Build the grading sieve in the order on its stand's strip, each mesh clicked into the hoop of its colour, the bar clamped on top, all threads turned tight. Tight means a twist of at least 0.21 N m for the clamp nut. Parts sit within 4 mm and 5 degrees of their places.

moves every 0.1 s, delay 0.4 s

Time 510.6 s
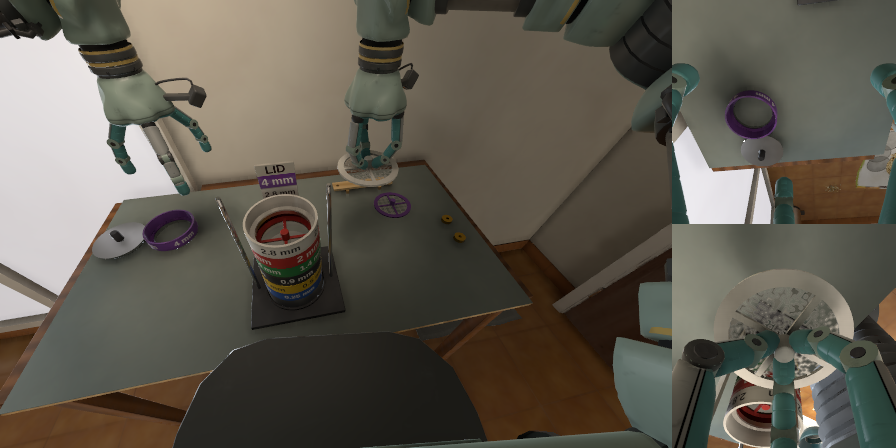C547 R514560350500600500525500403010t500487645i511507646m489506646e575504313 L424564347500600500559500419138t500577647i566462647m434462647e385516289 E497547

R446489462i476485482m524487483 L455547518501491500500
R451498465 L460551516501492500500
R458507470 L466553514500493500500
R468518476 L475552510500495501500
R476528481 L484547507500496501500
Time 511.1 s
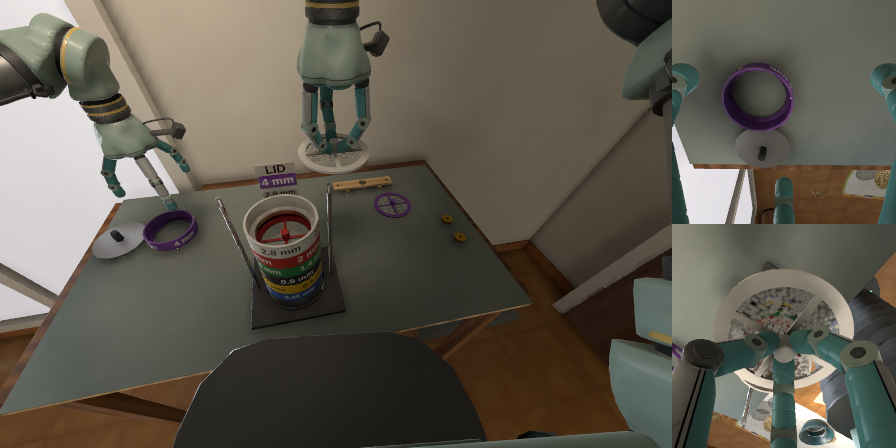C547 R499548340500600500525500403010t500487645i511507646m489506646e561495310 L405582355500600499568499427138t500577647i566462647m434462647e380528289 E497547

R485536487 L492537503501498501500
R491541491 L497526501
R496536495 L499514499
R499527497
R501515498 L501500499
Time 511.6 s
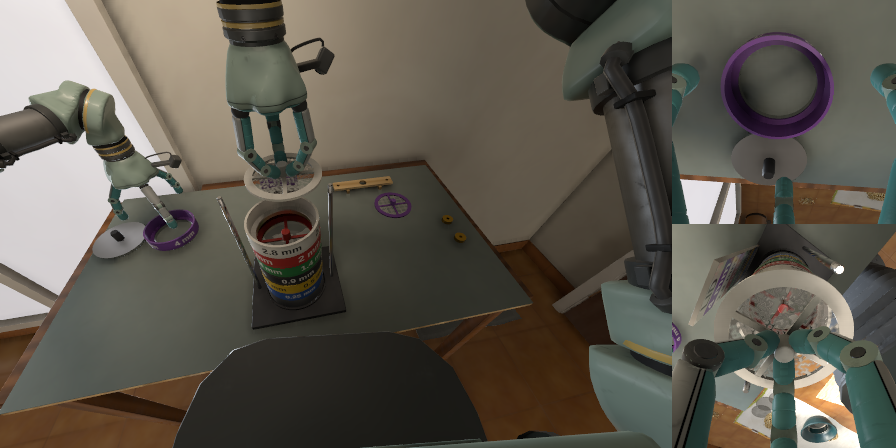C547 R480550327501600500525500403010t500487645i511506646m489506646e548496310 L389604361501600499575499434138t500577647i566462647m434462647e380540292 E497547

hold
R501501499
hold
hold
hold
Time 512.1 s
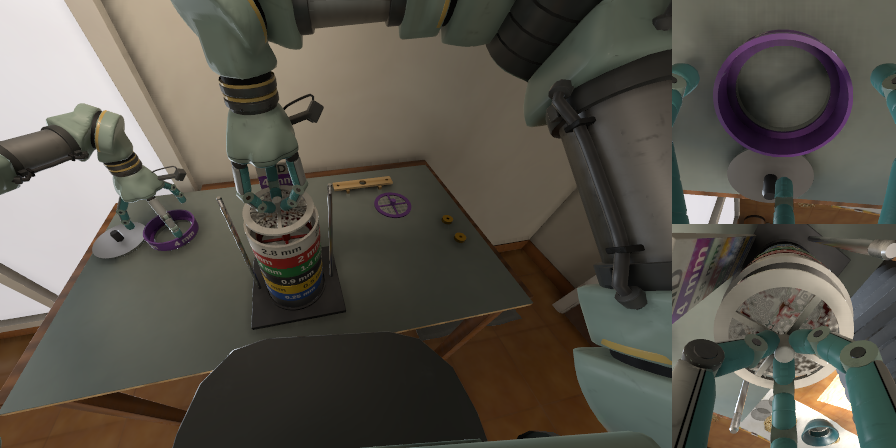C547 R477565324500600500525500403010t500487645i511506646m489506646e546504315 L387614362500600500576500435138t500577647i566462647m434462647e379544292 E497547

hold
R503498499 L502498498
hold
hold
L502498499
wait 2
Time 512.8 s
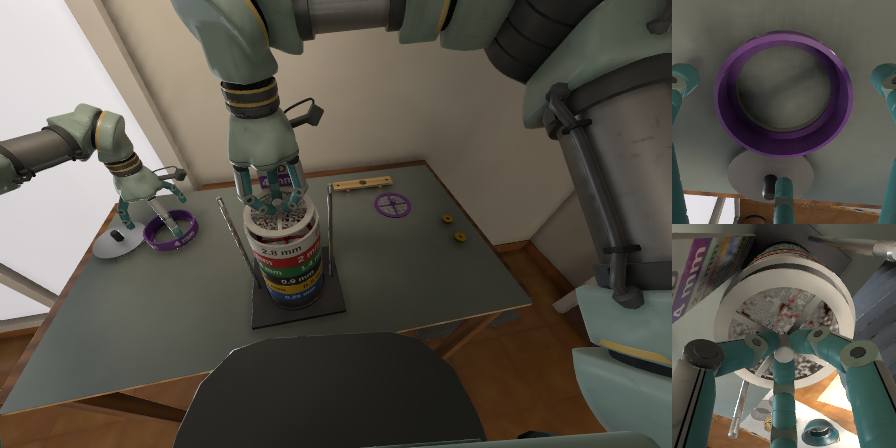C547 R477566324500600500525500403010t500487645i511506646m489506646e546504316 L388614362500600500576500435138t500577647i566462647m434462647e379544292 E497547

R501504498m525488483 L501503499
R501509497 L501508499
R501513497 L500515499
R501514498 L500518499
R501515498 L500517499
R502515498 L501513499
R502514498
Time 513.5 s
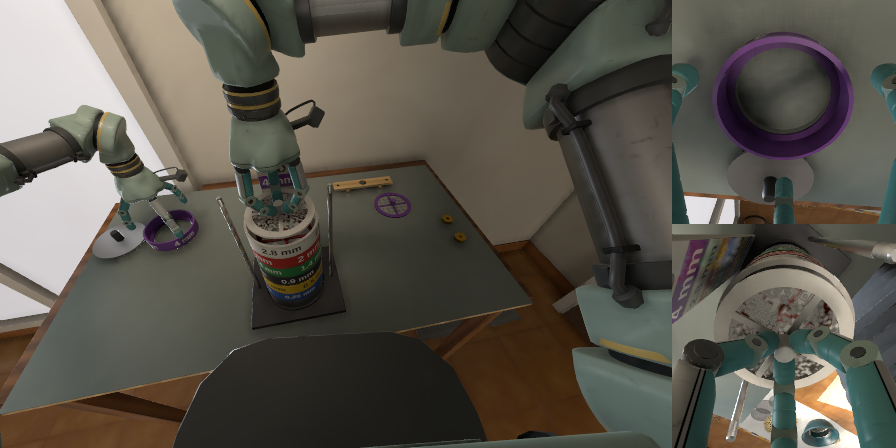C547 R477567324500600500525500403010t500487645i512506646m489506646e547505316 L388615362500600500576500435138t500577647i566462647m434462647e379545292 E497547

R502513499 L501502499
R501513499
R501512499 L501499498
R501512499
R501515499
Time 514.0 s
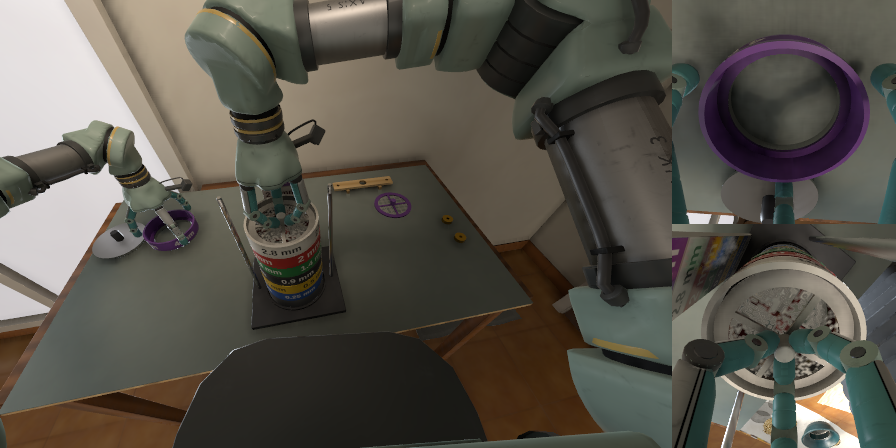C547 R477574324500600500525500403010t500487645i512506646m489506646e547508318 L388622362500600500576500435138t500577647i566462647m434462647e380549293 E497547

R501516499i475486483m524486483
R501517499
hold
R501515499
R501511499
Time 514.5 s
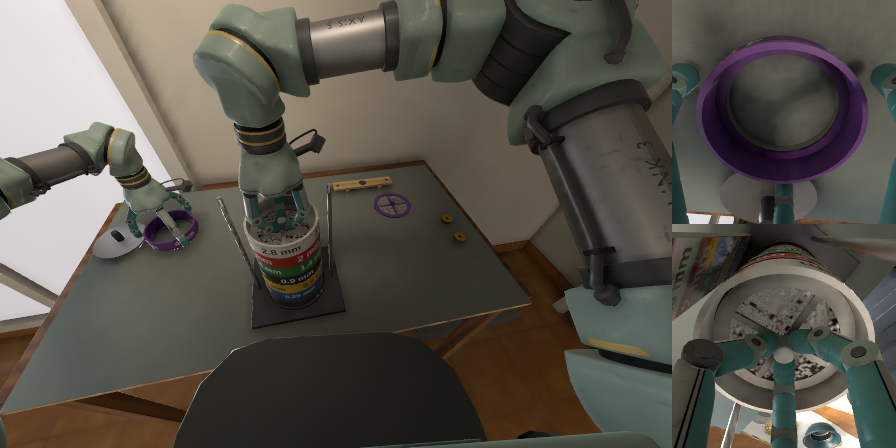C546 R477577325500600501525501403009t500487645i512506645m490506645e547510320 L387622362500600500576500435138t500577647i566462647m434462647e379549294 E497547

R501506499
R501501499
R501497499
R501495499
R501495499
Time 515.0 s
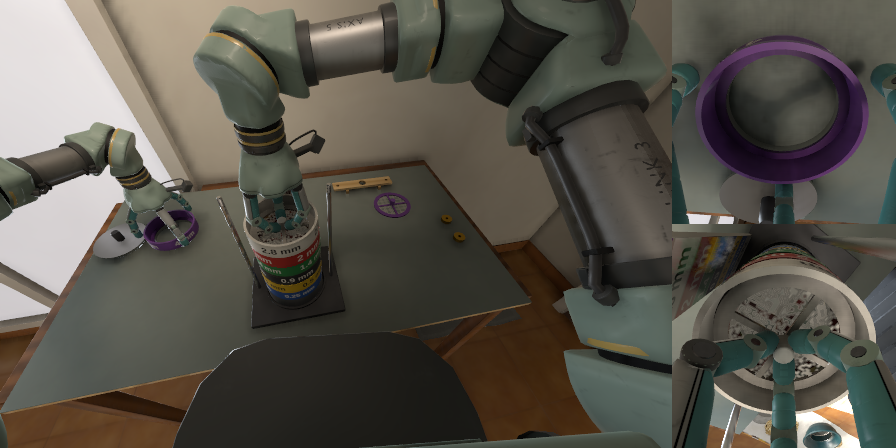C546 R476577325500600501525501403009t500487645i511506645m490506645e546511320 L387622363500600500576500435138t500577647i566462647m434462647e379549294 E497547

R502495498
R502496498
hold
hold
hold
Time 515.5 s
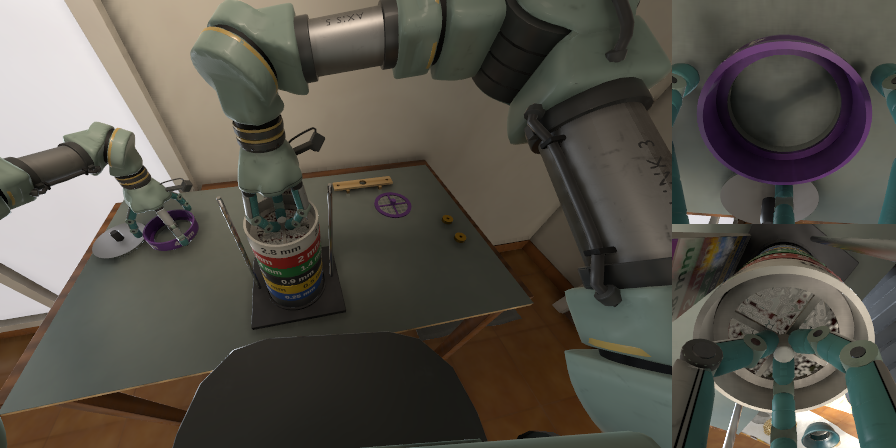C547 R477576324500600500525500403010t500487645i511506645m489506645e547510319 L387622362500600500576500435138t500577647i566462647m434462647e380549293 E497547

R501501499
R501502499
hold
R501501499
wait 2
Rt500510495i487492492m513493492 Lt500491500i494503500m507504500
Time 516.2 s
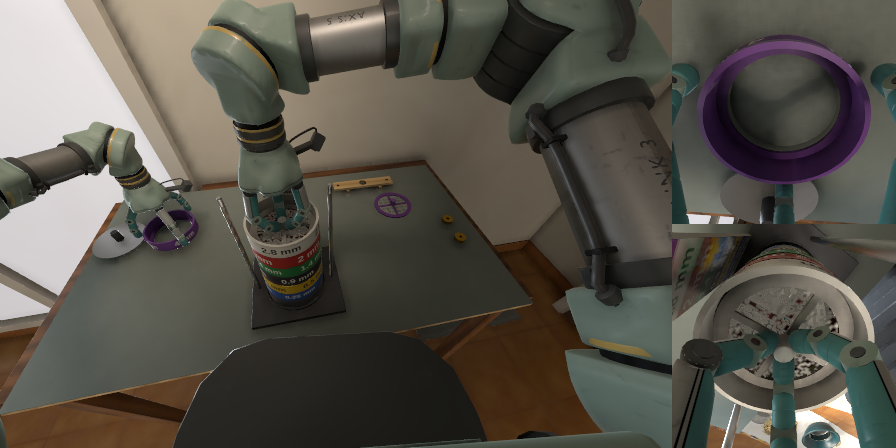C547 R477576324500600500525500403010t500487645i511506646m489506645e547510319 L387622362500600500576500435138t500577647i566462647m434462647e380549293 E497547

Rt500499500i499500500m501500500 Lt500487500i491505500m510506500
Rt500499500i501501500m499501500 Li491505499m509505499
Rt500498500i502501500m498501500 Lt500497500m505503500
Rt500497500i503502500m497502500 Lt500497502i491505502m510506502
R502498498t500494500i506504500m494504500 Lt500487503i479512503m522513503
R502491498t500494501i507505501m492505501 Lt500478502i469518501m532518500
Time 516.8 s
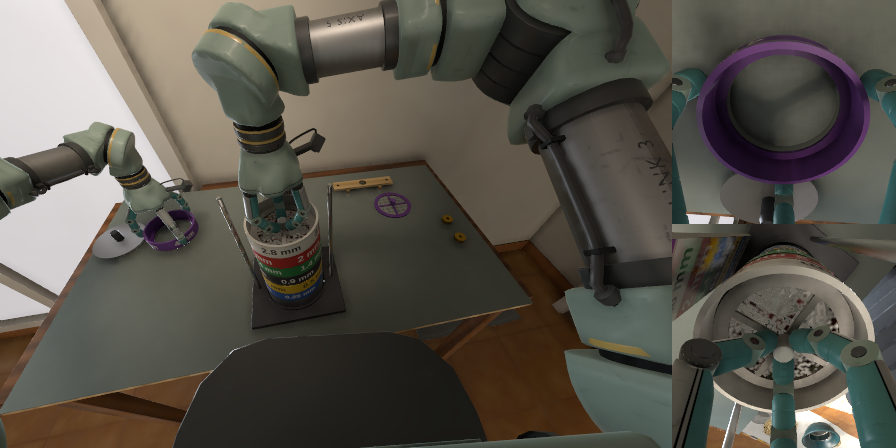C547 R477576324500600500525500403011t500486645i512506646m489506646e547510319 L387622362500600500576500435124t500569647i561465647m440465647e379549293 E497547

R501481498t500495501i507505501m492505501 Li469517500
R501467499t500498501i503502501m497502501 Lt500478501
R501456499i500500501 L501497499
R503449501i499499500 L501490499
R506449504 L502480499
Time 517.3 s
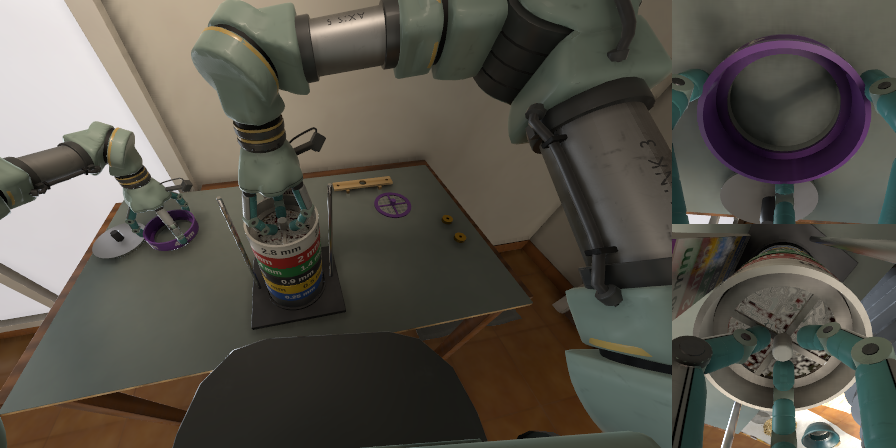C547 R477576324500600500525500403025t500479646i518510646m483510646e547510319 L387622362500600500576500435119t500568648i559467647m442467647e380549293 E497547

R511458508 L504466498
R517469514 L508455496500501500500
R523483521m501500500 L517450492500503500500e500478497
R529493527 L526448488500505500500
R537505535 L535448484500506500500
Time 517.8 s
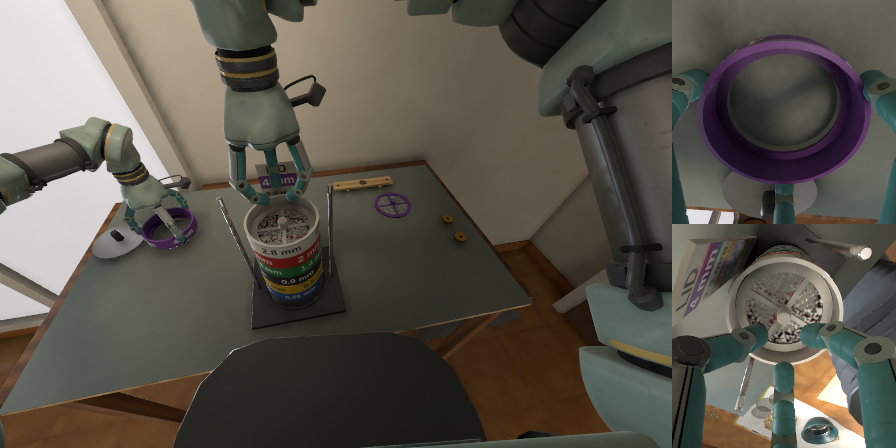C547 R478557325500600500525500403030t500477647i520511647m480512647e547500313 L388619362500600500576500435119t500568648i559467647m442467647e380548293 E497547

R542514540 L541447481500507500500
R545524543 L545447479500508500500
R544530543 L547447478500509500500
R542536541 L548447478499509500500
R541539540 L547447478499509500500
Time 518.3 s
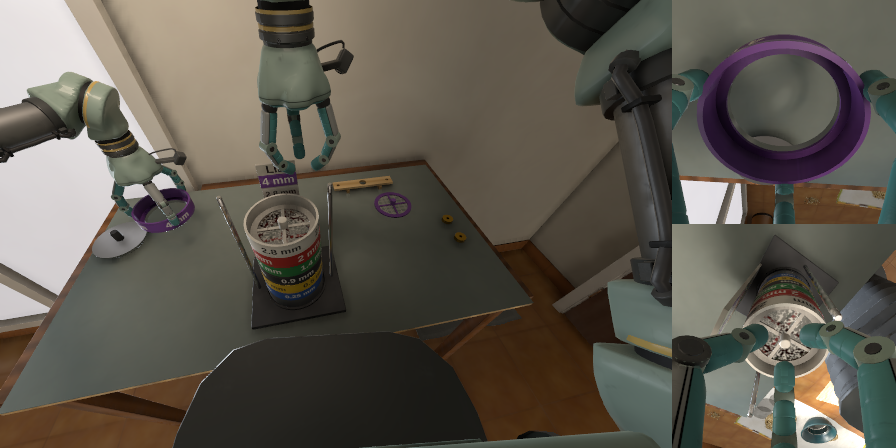C547 R487552334500600500525500403030t500477647i520511647m480512647e554497312 L395600359500600500573500431119t500568648i559467647m442467647e379538290 E497547

R540542538 L547447479499508500500i469516500m530518499
R540542538 L547447479500508500500
R539543537 L548447479500509500500
R539543538 L548447478500509500500
R539543538 L549449477500509500500
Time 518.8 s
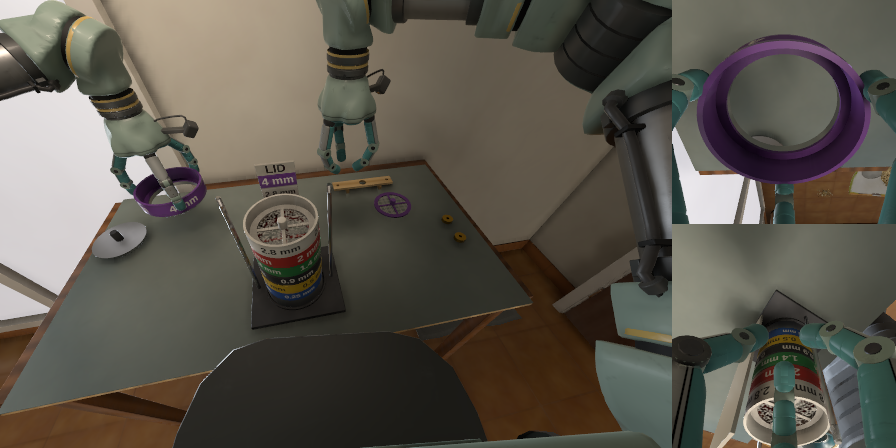C547 R504565353500600500525500403030t500477647i520511647m480512647e565506317 L414579351500600500564500423119t500568648i559467647m442467647e381525289 E497547

R540543538 L551452476500509500500
R540543538 L554458475500509500500
R540543537 L557464474499509500500
R539542537 L561472473499509500500
R537541536 L562481472500509500500
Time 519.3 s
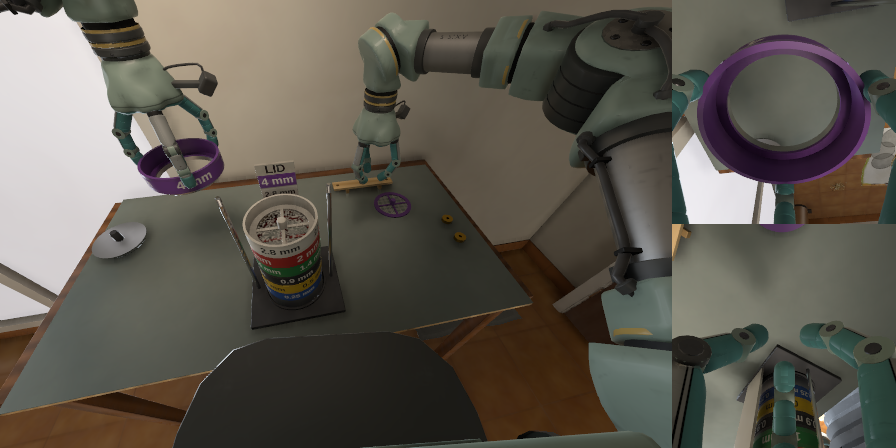C547 R522585371500600500525500403030t500477647i520511647m480512647e572519322 L436555342500600500552500415119t500568648i558467647m442467647e389511289 E497547

R533539532 L558492474500508500500
R527535526 L551502476500507499500e528502520
R518529517 L541514481500505499500
R510522509 L532524484500504499500
R504513503 L521533489500503500500
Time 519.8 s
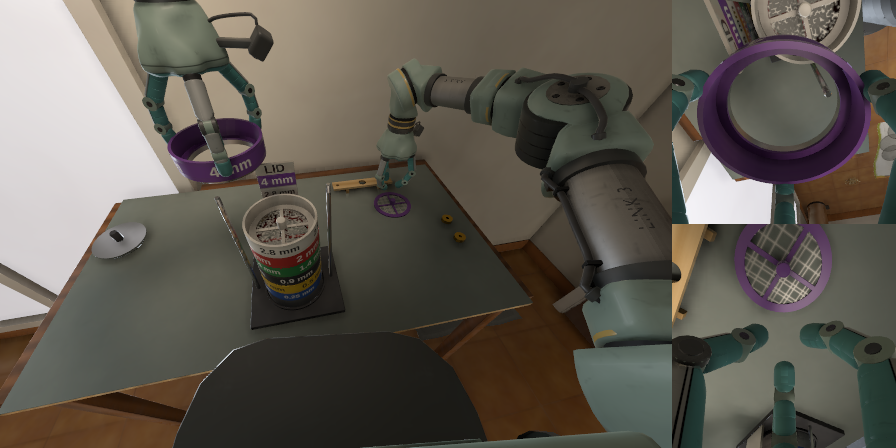C547 R538604388500600500525500403030t500477647i520511647m480512647e572534326 L460542331499600500541500409119t500568648i558467647m442467647e402500293 E497547

L514538492
L507534495
L503527497
L500515498
hold
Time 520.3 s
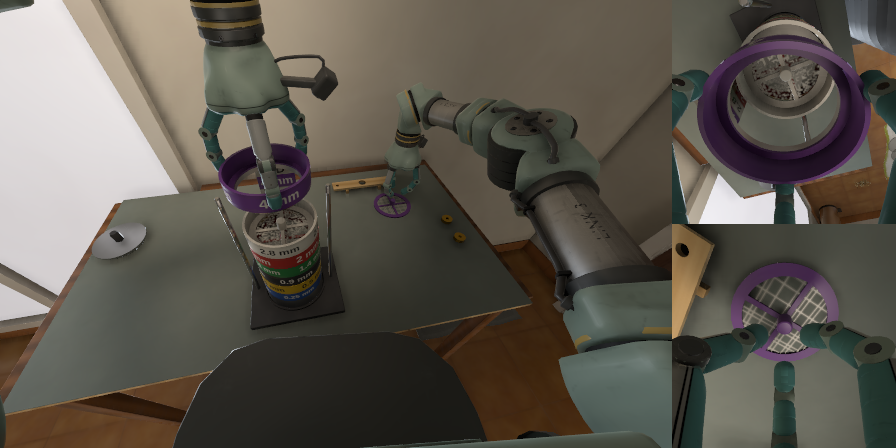C547 R544615394500600500525500403030t500477647i520511647m480512647e567545328 L475551325499600500534500406119t500568648i558467647m442467647e411504300 E497547

Lt500479501i470518500m531518499
L500499499
hold
L500499499
hold
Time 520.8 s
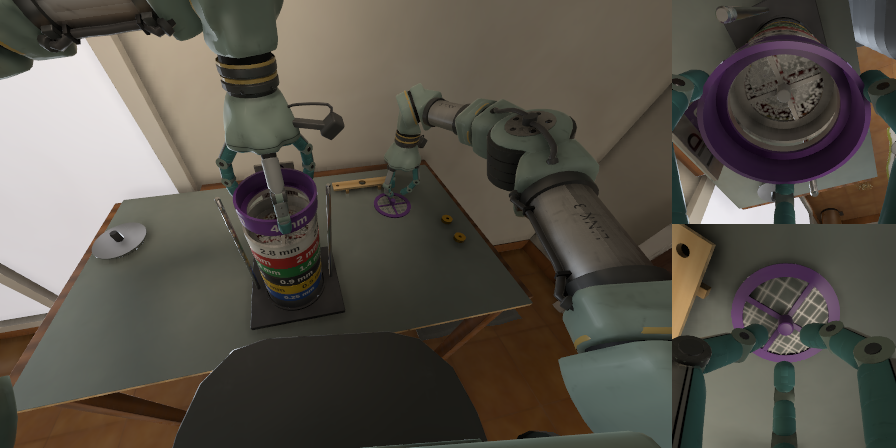C547 R544615395500600500525500403030t500477647i520511647m480512647e567545328 L477560324499600500534500406119t500568648i559467647m442467647e410510304 E497547

hold
R499498496 L499499498
hold
hold
L499499499
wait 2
R500505497 L499503499
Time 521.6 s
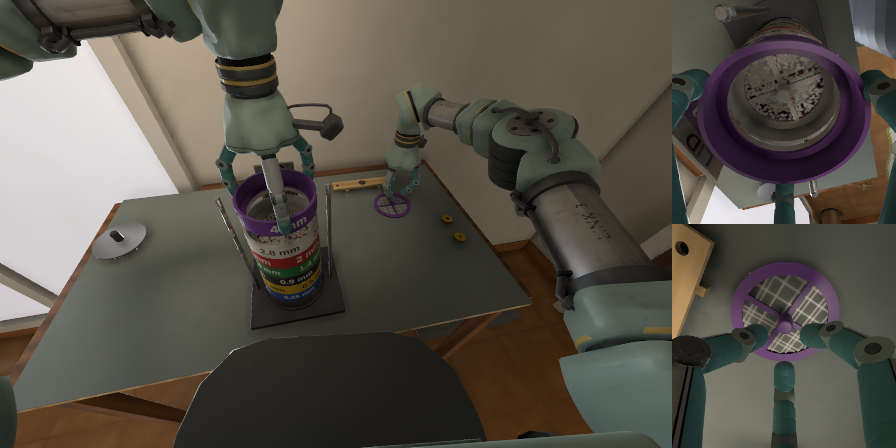C547 R544615394500600500525500403030t500477647i520511647m480512647e568545328 L477561324499600500534500406119t500568648i559468647m442467647e410510304 E497547

R500512497 L499508499
R500521497 L499511499
R500525497 L500511499
R500524497 L500510499
R500518497 L500509499
R500510497 L500507499
L500505498
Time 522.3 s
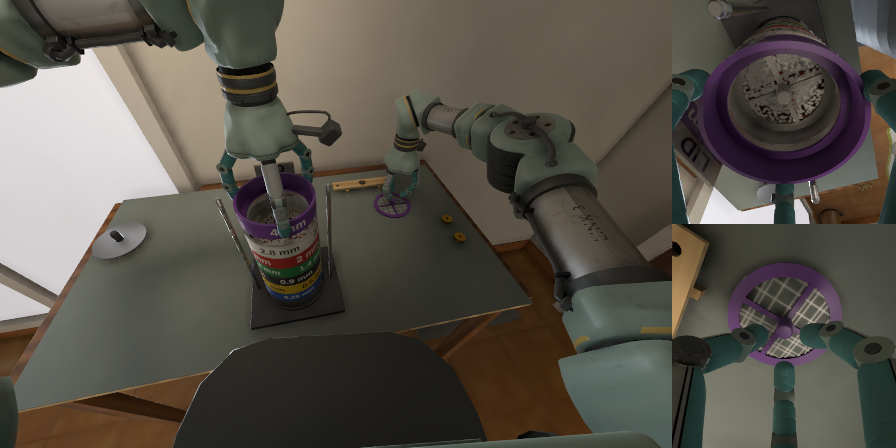C547 R544618394500600500525500403030t500477647i520511647m480512647e568547328 L476563324499600500534500406119t500568648i559468647m442467647e410512305 E497547

L500503498
hold
Lt500479501i469517500m530519499
hold
hold
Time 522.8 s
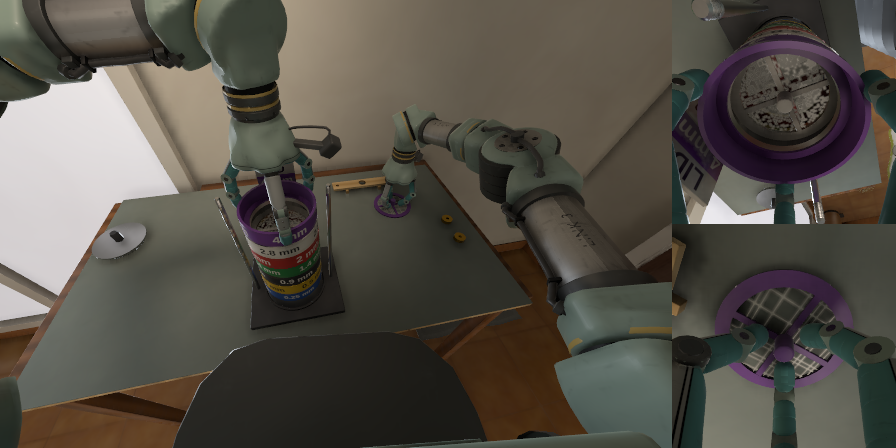C547 R544626394500600500525500403030t500477647i520511647m480512647e567551328 L476567324499600500534500406119t500568648i559468647m442467647e409514306 E497547

Rt500505500i496498500m504497500 Lt500489502i485509502m516509502
Lt500499500i501500500m500499500
Rt500505500i496498500m504497500 Lt500501500i502499500m499499500
Rt500505500i496497500m505497500 Lt500502500i502499500m498499500
Rt500505500i496497500m505497500 L500500499t500503500i502499500m497499500
Rt500505500i496497500m505497500 L500498499t500507500i505497500m494496500
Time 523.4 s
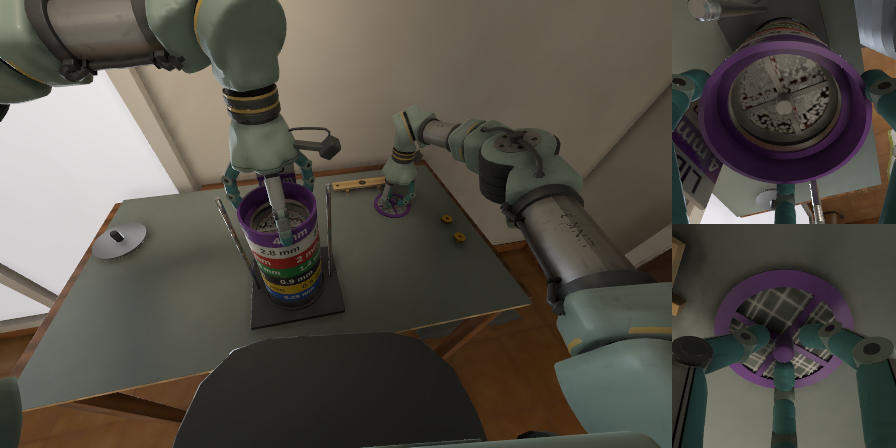C547 R544626394500600500525500403025t500480647i518510647m482510647e567551328 L476568324500600500534500406120t500569648i559467648m441468647e409515306 E497547

Rt500500499i495498500m505497500 L500493499t500505500i504497500
Rt500504498i495497497m506497497 L500486498i503497500
Rt500513493i485492490m515491490 L500482498
Rt500520489i476487483m523487482 L500483499m500499500
Rt500521487i474486481m525486480 L500488499t500500499i500499499
